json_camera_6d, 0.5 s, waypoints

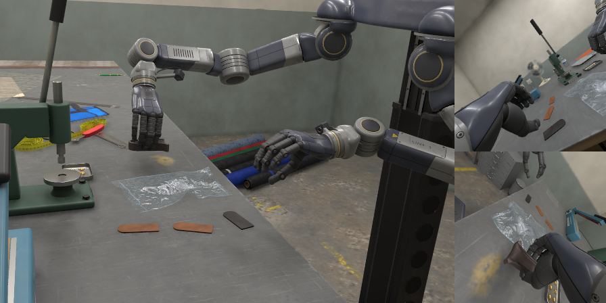R -205 -26 1243, -19 94 27, 41 33 -85, 31, tips 17 23 124, 21 69 125, 3 68 125, -12 65 122, -27 65 109. L 83 41 1000, -70 71 -2, 62 62 48, 34, tips 15 -22 125, 21 -71 125, 4 -71 125, -12 -72 122, -28 -74 109. Camera 463, 6 -94 -32
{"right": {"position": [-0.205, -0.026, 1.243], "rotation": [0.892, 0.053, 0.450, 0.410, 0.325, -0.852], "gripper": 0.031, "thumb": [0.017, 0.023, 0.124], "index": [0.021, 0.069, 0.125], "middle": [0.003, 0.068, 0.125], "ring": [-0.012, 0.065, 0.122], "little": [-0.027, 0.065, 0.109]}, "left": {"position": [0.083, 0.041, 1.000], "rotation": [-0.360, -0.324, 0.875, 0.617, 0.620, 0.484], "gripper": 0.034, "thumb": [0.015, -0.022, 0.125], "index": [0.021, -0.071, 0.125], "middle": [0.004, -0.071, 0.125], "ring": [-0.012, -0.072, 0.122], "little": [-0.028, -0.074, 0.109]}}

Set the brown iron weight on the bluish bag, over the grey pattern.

{"right": {"position": [-0.143, 0.009, 1.151], "rotation": [0.892, 0.053, 0.449, 0.410, 0.323, -0.853], "gripper": 0.015, "thumb": [0.017, 0.057, 0.111], "index": [0.020, 0.050, 0.119], "middle": [0.004, 0.059, 0.122], "ring": [-0.012, 0.061, 0.121], "little": [-0.027, 0.065, 0.109]}, "left": {"position": [0.083, 0.041, 1.000], "rotation": [-0.360, -0.324, 0.875, 0.617, 0.621, 0.484], "gripper": 0.034, "thumb": [0.015, -0.023, 0.125], "index": [0.021, -0.072, 0.126], "middle": [0.004, -0.071, 0.125], "ring": [-0.012, -0.072, 0.122], "little": [-0.028, -0.074, 0.109]}}
